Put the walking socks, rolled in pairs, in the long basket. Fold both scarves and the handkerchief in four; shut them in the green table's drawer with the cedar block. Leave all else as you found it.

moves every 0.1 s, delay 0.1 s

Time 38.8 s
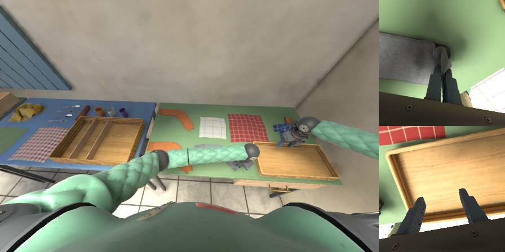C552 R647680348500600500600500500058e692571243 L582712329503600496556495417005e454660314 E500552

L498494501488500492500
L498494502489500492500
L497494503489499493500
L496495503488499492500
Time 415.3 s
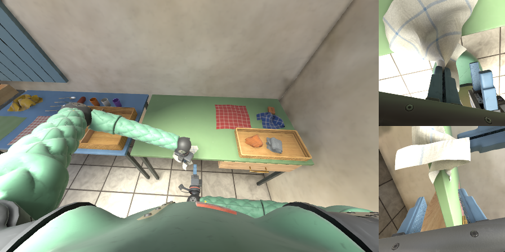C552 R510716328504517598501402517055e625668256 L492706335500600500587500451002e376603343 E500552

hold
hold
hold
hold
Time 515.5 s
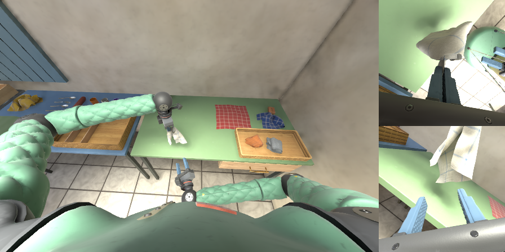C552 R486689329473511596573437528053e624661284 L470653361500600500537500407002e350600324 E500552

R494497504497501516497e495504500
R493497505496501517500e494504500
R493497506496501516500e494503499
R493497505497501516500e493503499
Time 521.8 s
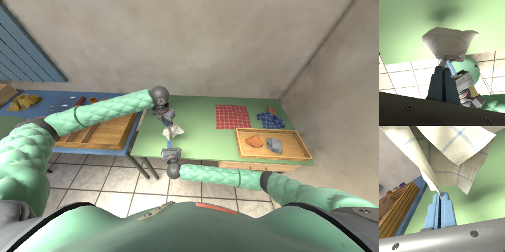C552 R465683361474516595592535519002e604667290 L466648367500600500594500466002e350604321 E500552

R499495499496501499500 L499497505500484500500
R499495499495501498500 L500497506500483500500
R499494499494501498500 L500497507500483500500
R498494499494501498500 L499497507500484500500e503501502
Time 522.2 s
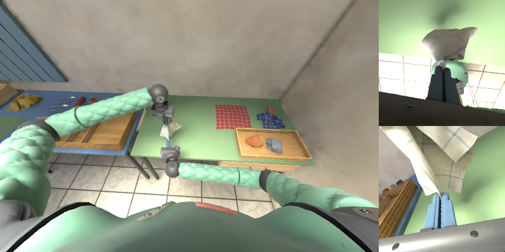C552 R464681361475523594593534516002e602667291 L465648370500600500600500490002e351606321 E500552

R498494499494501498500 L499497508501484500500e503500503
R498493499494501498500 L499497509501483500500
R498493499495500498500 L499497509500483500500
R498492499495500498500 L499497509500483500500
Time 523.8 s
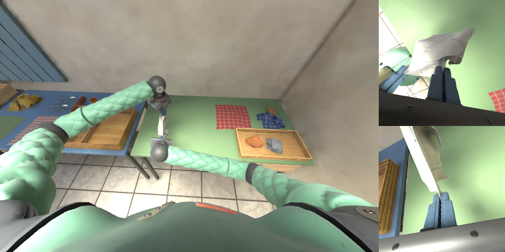C552 R457670360487564576598522498002e584667302 L460649388500600500562500578002e355612321 E500552

R493492497488501496500 L495507507500484500500
R494491497488502495500 L495507506500484501500e502504499
R495491497487502495500 L495508504500485501500e502504499
R494491497486502494500 L496508503501486500500e502506498
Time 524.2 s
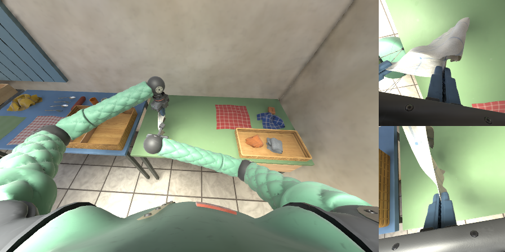C552 R454667359493577563599514493002e573666305 L458653391500600500541500591002e356614319 E500552

R494490497485502494500 L496509502501487500500e502507497
R495490497486502495500 L496508502500488500500
R496491497487502496500 L497507502500489500500
R497492497490501496500 L498506500500492500500
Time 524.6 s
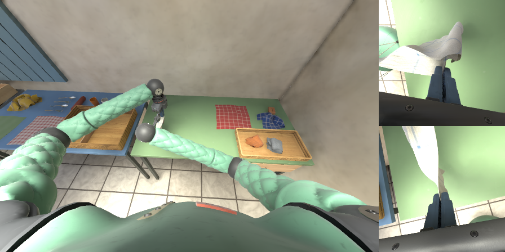C552 R451664358501589545599505488002e562665307 L456657392500600500524500597002e356616317 E500552

R498494498493501497500 L499504499500494500500
R500496498
hold
R501498499500500500500
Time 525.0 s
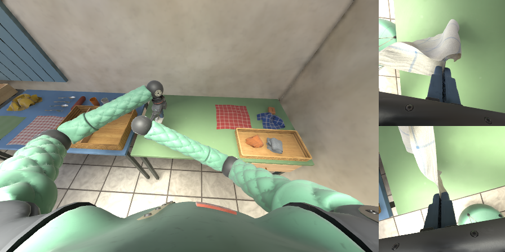C552 R451662358505593537599500487002e558665308 L455659392500600500517500599002e356617316 E500552

hold
hold
R501499499
hold
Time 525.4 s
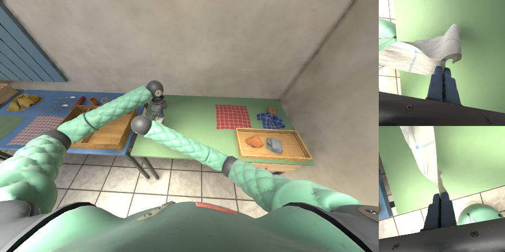C552 R450662358505593537599500487002e558665308 L455659392500600500517500599002e356617316 E500552

hold
hold
hold
hold
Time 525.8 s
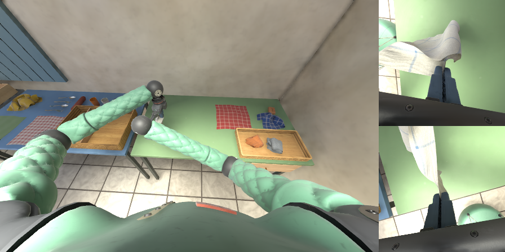C552 R450662358505593537599500487002e558665308 L455659392500600500517500599002e356617316 E500552

hold
hold
hold
hold
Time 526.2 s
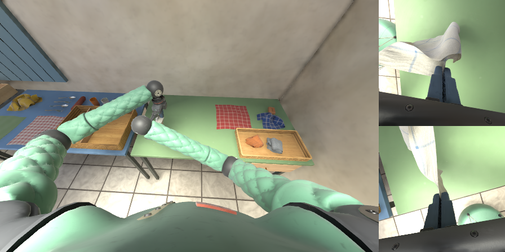C552 R450662358505593537599500487002e558665308 L455659392500600500517500599002e356617316 E500552

hold
hold
hold
hold
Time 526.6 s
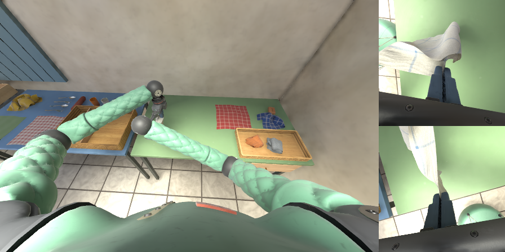C552 R450662358505593537599500487002e558665308 L455659392500600500517500599002e356617316 E500552

hold
hold
hold
hold
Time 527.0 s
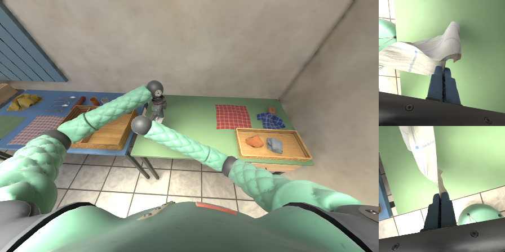C552 R450662358505593537599500487002e558665308 L455659392500600500517500599002e356617316 E500552

hold
hold
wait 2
R499498503 L499499504
R497499508 L496499509
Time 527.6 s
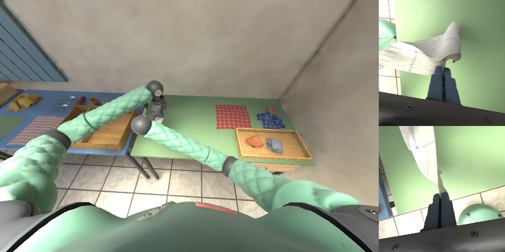C552 R450662358505593537599500487002e558665308 L455659393500600500517500599002e356617316 E500552

R494499514499499500500 L493499515
R492499518e491490513 L491499519501499500500
R492499521499499500500e491489515 L490499522
R493500523499499500500e491490514 L490500523
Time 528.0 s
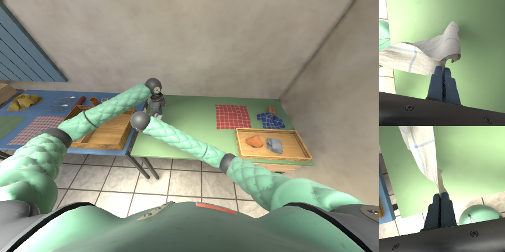C552 R447663366505593536599500488002e555662312 L451659401500600500516500599002e357616318 E500552

R494500523499499501500 L492501523
R495499522499499501500 L495501523501500501500
R498501522498499500500 L498502523
R500504523498499500500 L499504523
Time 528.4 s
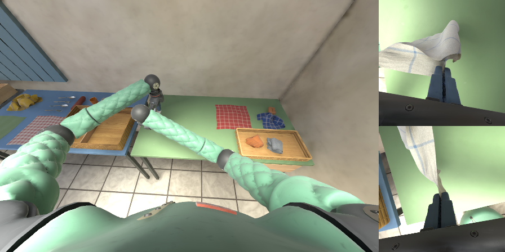C553 R444663376504594534599500490002e552659316 L448661411500600500516500599002e360615321 E500552

R501509524 L500509524e516500514
R501513523498499501500 L501513523e516501513
R502516514498500502500 L502515515e514504509
R504515503499500503500 L504515504e511507504
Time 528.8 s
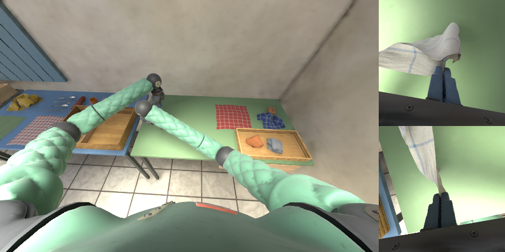C553 R444669386502595530600501490002e551657317 L448666421500600500516500599002e364615325 E500552

R509515493499500503500 L510515494e509509501
R515514488499500504500 L515514488
R520515484499500505500 L520515484
R522515483499500505500 L522515483
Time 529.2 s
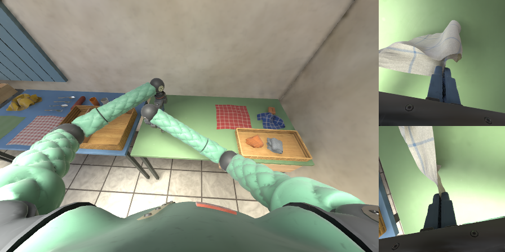C553 R450676382497596529599506490002e559663311 L453673417500600501516499599002e367619324 E500552

R521515484499500504500e523509485 L521515484
R520515485499500504500 L521514484
R518514485500500505500 L519513485500499500500
R518513485500500506500 L518513485
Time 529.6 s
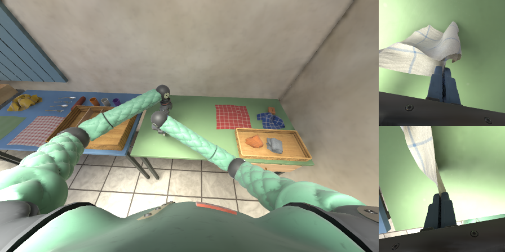C553 R457683376490595528599513491002e569668302 L461681411500600501515499599002e370625323 E500552

R518512485500500505500 L518511485500499500500
R519512485500500505500 L519511485500498500500
R520512486500500506500 L519512485
R520512486500500506500 L519512486500499500500e512508502
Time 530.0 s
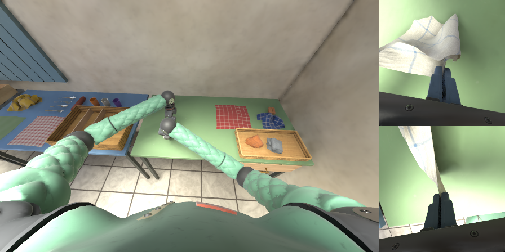C552 R465689370482594528597521491002e580672293 L469686405500600500514500599002e373629322 E500552

R519511487500499506500 L519511488500499500500
R519512488500499506500 L519512488
R519512489500499506500 L519513488500499500500
R520512489500499507500e527501483 L519514489500498500500
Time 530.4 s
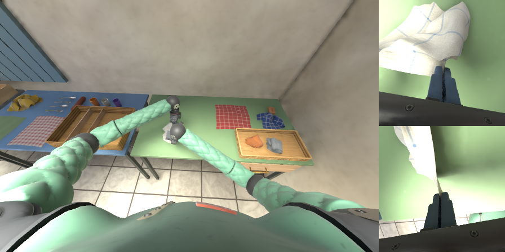C552 R473695365474592528595530492002e591674283 L476692400500600500512500599002e377633322 E500552

R521512490500499507500 L519514490
R521512491500499507500 L519514491500499500500
R521511491500498507500 L519514491500499500500
R521512491500498507500 L519514491500499500500
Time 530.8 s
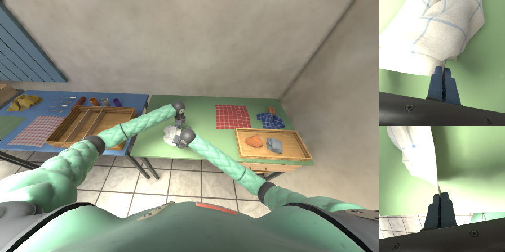C552 R481700361464589527592539494002e603674274 L484699397500600500510500599002e383638321 E500552

R522511493500499507500 L520513493501499500500e518507504
R521511494500499507500 L520512495501498500500e519506505
R522510495500499507500 L522512495e521508504
R523511495499498507500 L522513495500498500500e522509503
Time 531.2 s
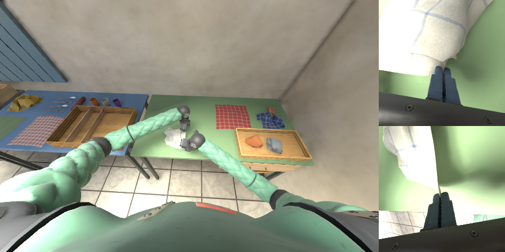C552 R491706359454585526587548495002e614672266 L493705394500600501508499600002e389641322 E500552

R523510496499498507500 L522512496
R524510496499499507500 L523512496500499500500
R524509496499499506500 L523511496500499500500
R523507496499498506500 L522510496500498500500
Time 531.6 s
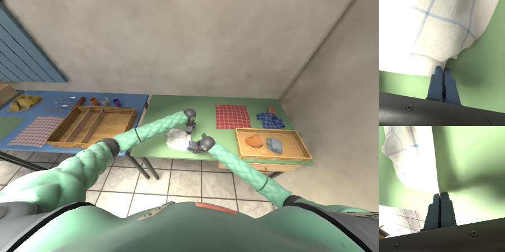C552 R499710358447581524583556496002e621669261 L501710393499600500507500600002e395644323 E500552

R522506497499498505500 L522509496
R519505497499499503500 L519507497501499500500e519503505
R514503498498499502500 L515504498501499499500
R510501498 L509502499
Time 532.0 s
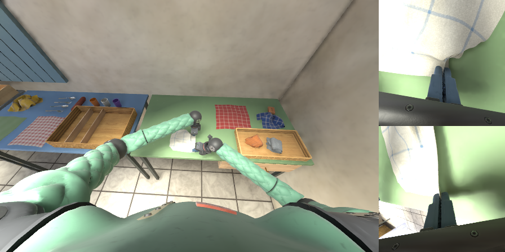C552 R509713357441578520579561496002e631664258 L510714392499600501504499600002e404647324 E500552

R505499499 L505501498500499500500
hold
hold
R499499499
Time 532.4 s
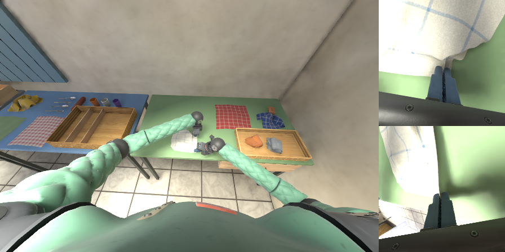C552 R510713357441578520579561496002e633663257 L512715392499600501504500600002e406647324 E500552

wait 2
R498499499 L498498500
L497498500
R498499499
hold
